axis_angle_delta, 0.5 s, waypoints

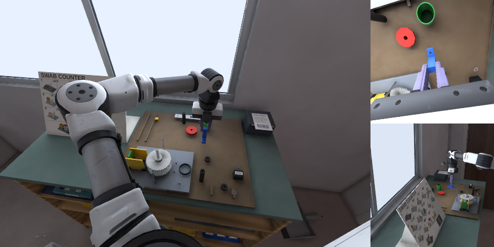R 668 -272 114, 0 -1 -100, -47 -88 0, 17. Base. Head -20 43. Camera 247 -28 595, 68 -25 -69, -34 -94 0

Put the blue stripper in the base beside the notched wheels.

position: -6.3 12.4 1.4; rotation: 0.51 0.85 -0.08 0.4; gripper: 0.0
base: 0.0 0.0 0.0
head: -0.1 0.0
